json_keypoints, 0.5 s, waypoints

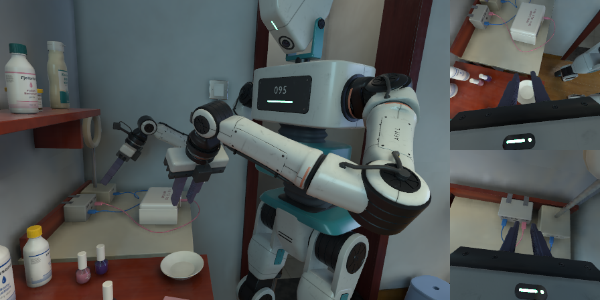R 547 -470 124, 54 -22 -81, -38 -93 0, 30. L 430 -25 189, -2 -58 -82, -100 3 0, 30. Base. Camera 673 535 436, -54 -82 -19, -84 54 5
{"right": {"points": [482.2, -443.1, 220.9, 556.5, -446.6, 123.5, 537.6, -492.8, 123.6]}, "left": {"points": [432.2, 43.6, 287.4, 404.6, -24.6, 189.4, 454.5, -26.3, 189.2]}, "base": [0.0, 0.0, 0.000]}

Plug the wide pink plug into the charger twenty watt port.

{"right": {"points": [477.8, -441.4, 247.8, 551.2, -444.3, 149.7, 532.3, -490.6, 149.6]}, "left": {"points": [432.2, 43.5, 287.6, 404.6, -24.7, 189.5, 454.6, -26.4, 189.4]}}
